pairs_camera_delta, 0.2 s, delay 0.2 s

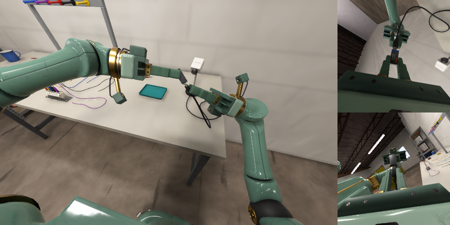R 69 -64 315, -92 -30 -23, -10 -40 91, 15. L 16 -102 296, 98 12 14, -9 -39 92, 19. Camera 1260, 0 -68 -74

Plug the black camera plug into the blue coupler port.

R: position x=-6 y=-7 z=-3 grip=-15 | L: position x=+1 y=+1 z=+0 grip=-19
